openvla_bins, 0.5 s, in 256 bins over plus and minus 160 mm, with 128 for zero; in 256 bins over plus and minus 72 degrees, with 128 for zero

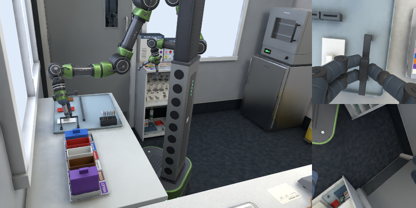R -63 -241 1953, -46 81 36, -89 -44 -13, 126, tips 0 -75 146, 12 74 147, -12 74 147. L -467 56 1347, 10 82 57, 31 52 -80, 5, tips 0 11 144, 12 -11 146, -12 -11 146. Base. Camera 746, 7 -90 -43

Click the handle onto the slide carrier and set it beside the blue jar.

128 128 128 128 128 128 255 128 128 128 128 128 128 128 128 128 130 110 120 128 128 128 0 128 129 129 128 129 128 128 129 127 128 128 128
